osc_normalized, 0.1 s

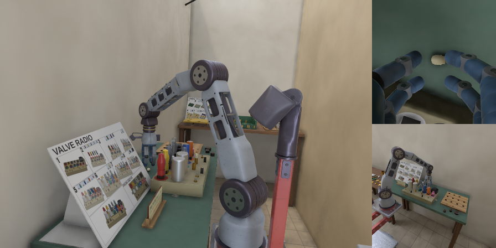R 748 -289 35, 0 1 -100, 46 -89 -1, 27, tips 19 -21 147, 18 21 147, -18 21 147, -18 -21 147. Base. Camera 406 777 426, 15 -97 -18, -99 -16 4

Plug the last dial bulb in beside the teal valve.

[-0.006, 0.010, 0.001, 0.006, -0.001, 0.199, 0.58, 0.000, 0.000, 0.000, 0.000, 0.000, 0.000, 0.000, 0.000, 0.000, 0.000, 0.000, 0.000, 0.000, 0.000, 0.000]
